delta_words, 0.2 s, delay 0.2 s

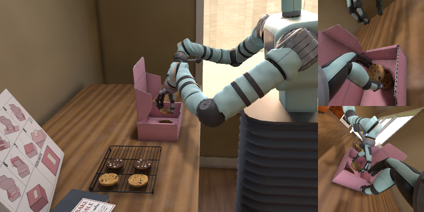R 50 434 1380, -19 93 -32, -47 -37 -80, 40, tips 13 13 105, 18 65 106, 3 66 105. L 15 505 1249, 1 100 -2, 64 -2 -77, 53, tips 12 -7 105, 17 -73 106, 3 -72 105. Base. Camera 1378, -1 37 93, 100 3 0

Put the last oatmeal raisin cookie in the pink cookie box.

R near 1 open 1t499500500i500500500m500500500 L left 11 down 45 away 3 tipaway 1 close 15t501486499i500509500m500505499 B500500500
